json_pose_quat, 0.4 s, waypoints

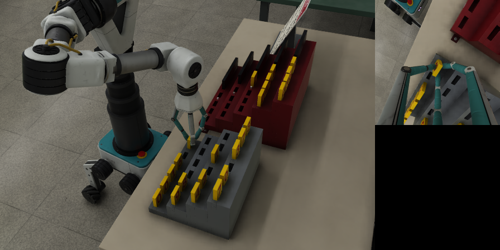R 473 -199 836, 0 0 -100, 99 15 0, 17, tips 0 -11 201, 14 9 200, -14 9 199. Base. Camera 985 -941 1772, -41 59 -70, 85 53 -5
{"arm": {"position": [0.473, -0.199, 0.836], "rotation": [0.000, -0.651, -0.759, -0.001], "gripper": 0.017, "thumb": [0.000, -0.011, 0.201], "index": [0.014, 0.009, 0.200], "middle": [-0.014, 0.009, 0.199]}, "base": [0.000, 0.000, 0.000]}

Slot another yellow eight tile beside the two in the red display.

{"arm": {"position": [0.474, -0.197, 0.855], "gripper": 0.001, "thumb": [0.000, -0.001, 0.198], "index": [0.011, 0.001, 0.198], "middle": [-0.012, 0.000, 0.198]}}
